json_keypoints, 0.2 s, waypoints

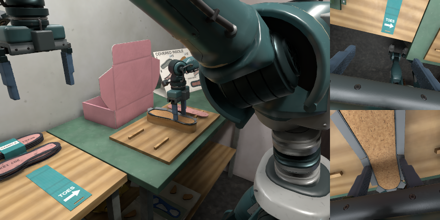R 419 -198 75, -9 -1 -100, -2 -100 1, 56. L 449 337 339, 0 0 -100, 0 -100 0, 110. Base. Camera -17 563 483, 51 -76 -40, -83 -56 1
{"right": {"points": [430.7, -197.1, 194.7, 420.1, -160.0, 74.9, 418.7, -235.8, 75.6]}, "left": {"points": [449.4, 337.4, 459.1, 449.5, 272.4, 339.1, 449.4, 402.4, 339.1]}, "base": [0.0, 0.0, 0.000]}

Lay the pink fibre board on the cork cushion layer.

{"right": {"points": [430.9, -196.6, 194.7, 420.2, -155.3, 74.9, 418.7, -239.7, 75.6]}}
